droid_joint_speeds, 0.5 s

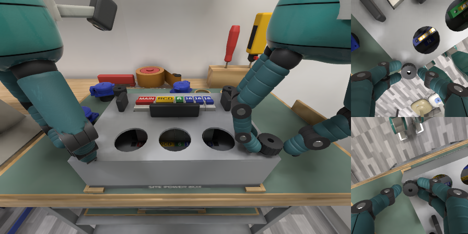R joints 109 58 -97 136 91 -67 27, 300 -113 105, 0 0 -100, 32 95 0, 26, tips 0 -22 146, 12 21 146, -12 21 147. L joints 121 55 -111 135 -86 56 -32, 299 112 104, 0 0 -100, -64 -77 0, 26, tips 0 22 146, 12 -21 146, -12 -21 147. Torso joints 472. Base. Head 0 37. Camera 195 0 217, 80 0 -60, 0 -100 0

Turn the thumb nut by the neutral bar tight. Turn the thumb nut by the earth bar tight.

[-0.03, 0.00, 0.03, -0.01, -0.02, -0.02, -2.10, 0.80, 0.000, 0.000, 0.000, 0.000, 0.000, 0.000, 0.000, 0.000, 0.000, 0.04, -0.02, -0.05, -0.01, 0.01, -0.04, 2.02, 0.80, 0.000, 0.000, 0.000, 0.000, 0.000, 0.000, 0.000, 0.000, 0.000, 0.000, 0.000, 0.000, 0.000, 0.00, 0.00]
